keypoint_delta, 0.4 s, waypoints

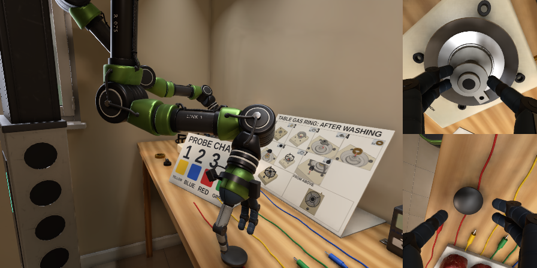R 77 299 416, 1 100 2, 66 -2 75, 65, tips 0 -41 145, 12 40 146, -12 40 146. L 74 244 1182, -3 100 1, 96 3 -29, 48, tips 0 33 145, 12 -32 146, -12 -33 146. Base. Camera 359, 0 19 98, 100 -1 0

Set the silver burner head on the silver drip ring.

R499501502498500497503500504t500500500i500500500m500501500 L499500501486499504515500495t500487497i500510498m500511498 B500500500
